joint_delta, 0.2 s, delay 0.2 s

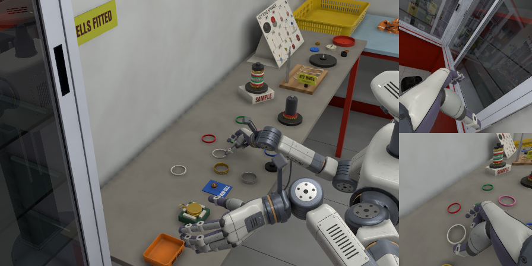R joints 24 19 -16 100 -12 -73 102, 679 -284 47, 70 26 -67, 36 -93 1, 48, tips 15 3 124, 15 90 126, 6 43 74, -10 40 66, -21 39 60. L joints 76 119 -37 142 -122 76 -34, 378 483 432, 95 -1 -32, -1 -100 0, 96, tips 15 12 123, 21 -106 124, 4 -106 125, -13 -107 122, -28 -104 102. Torso joints 668. Base. Camera 7 1139 1127, 41 -73 -54, -87 -49 -1

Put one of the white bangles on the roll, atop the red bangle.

R518476488428476546517501t500500500i500500500m500500500r500500499l500500500 B500500500
